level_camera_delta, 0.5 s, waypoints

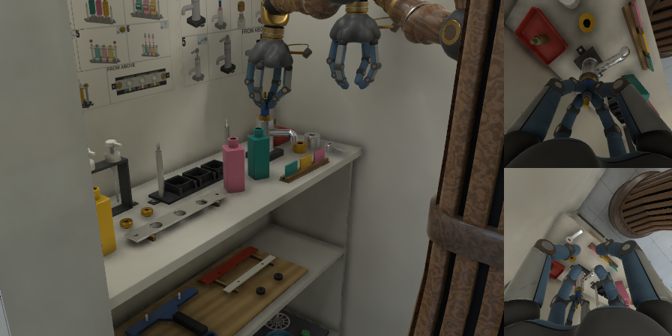R 274 270 1332, 0 100 0, -67 0 -74, 46, tips 0 -33 178, 33 0 179, 0 33 179, -33 0 179. L 37 335 1364, -10 99 4, 87 11 -48, 18, tips 0 17 178, 19 -1 178, 0 -20 178, -19 0 178. Base. Camera 1354, 0 37 93, 100 1 0

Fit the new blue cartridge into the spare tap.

R500500500500500500501t500500500i500500500m500500500r500500500 L500523499500500500485t500469478i457499465m499545464r542501466 B500500500
